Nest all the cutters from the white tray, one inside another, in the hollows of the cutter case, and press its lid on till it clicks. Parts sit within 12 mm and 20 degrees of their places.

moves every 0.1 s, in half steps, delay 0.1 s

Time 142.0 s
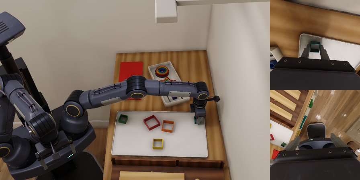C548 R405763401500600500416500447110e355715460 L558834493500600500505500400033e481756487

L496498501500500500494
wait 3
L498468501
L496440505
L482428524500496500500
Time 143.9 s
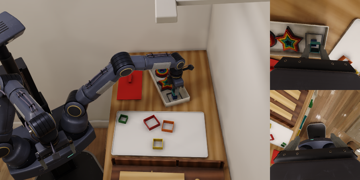C548 R405763401500600500415500447110e355715460 L531823536500600500528500404033e467734503

hold
hold
hold
L497506499
L497514499499498498500
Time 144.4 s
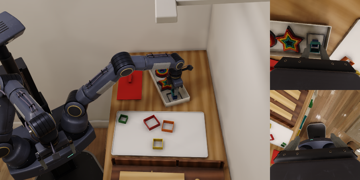C548 R405763401500600500416500447110e355715460 L531824536500600500528500404033e468734503

L496520501
L497518502
L498516501
L500516500
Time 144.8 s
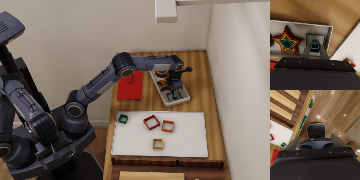C548 R405763401500600500416500447110e355715460 L531828536500600499529499404033e468735503

L500520500
L498524501
L497516499
hold
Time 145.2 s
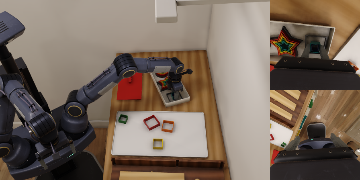C548 R405763401500600500416500447110e355715460 L531833536500600499528499404033e470737503

hold
hold
L498498501500500500510
L498498501500500500508
hold
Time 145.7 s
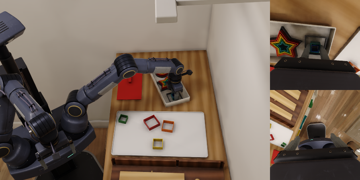C548 R405763401500600500416500447110e355715460 L531833536500600499528499404033e470737503

hold
hold
hold
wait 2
L497478499
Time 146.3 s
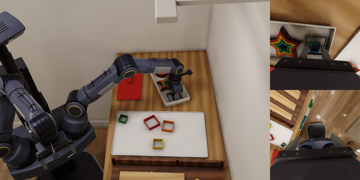C548 R405763401500600500416500447110e355715460 L531833536500600499528499404041e470737503

L492458498500502500511
L468446485502508499500
L438450472500514500500
L413468457500520500500
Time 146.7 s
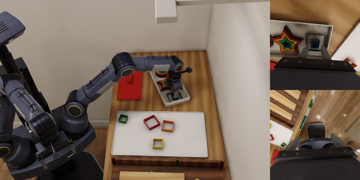C548 R406763401500600500416500447110e355715460 L528826534500600500525500403041e463729502

L398486453500524500500
L392498448500526500500
L392498448500526500500
L394498446499524503500
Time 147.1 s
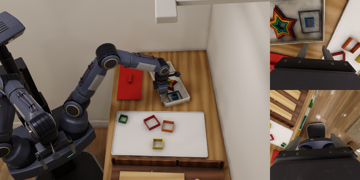C548 R405763401500600500416500447110e355715460 L507823525501600500508500400052e445716503

L393498449499524503500
L392498448500524500500
L392498448500526500500
L392498448500526500500
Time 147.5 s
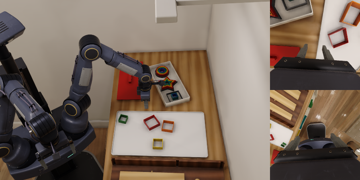C548 R405763401500600500416500447110e355715460 L488823515501600500493500400052e431710508

L392500448499524503500
L401504451498522501500
L412510456498520501500
L438518469500514500500
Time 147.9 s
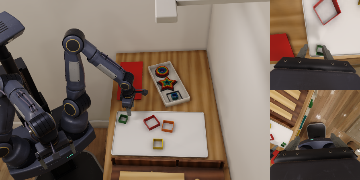C548 R405763401500600500416500447110e355715460 L467824505501600500476500403052e414708518

L464522483501508502500
L483516492
hold
hold
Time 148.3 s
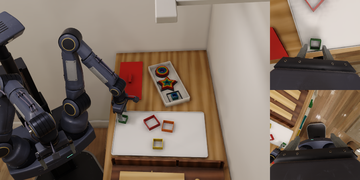C548 R405763401500600500416500447110e355715460 L458827501500600500469500405052e411708519

hold
L499514498
L499528498
L497530499
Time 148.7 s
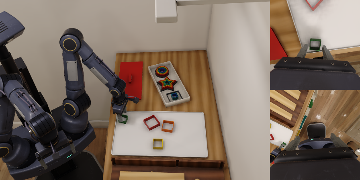C548 R405763402500600500416500447110e355715460 L458829500500600500469500405052e413708518

L497524499
L497512499
L498504501
hold
